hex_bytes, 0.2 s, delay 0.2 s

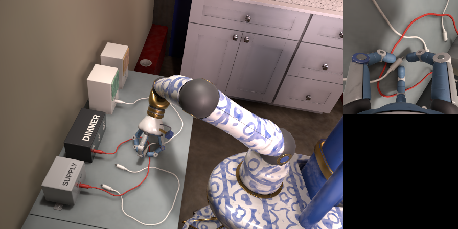R -4 896 699, -20 82 -53, -96 -27 -7, 26, tips 0 -20 131, 19 10 133, -18 12 133. Base. Camera 904, 8 70 71, 99 -11 0

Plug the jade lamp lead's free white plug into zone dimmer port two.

7B27E17C7800800800CE9800800800800800800800800800800800800
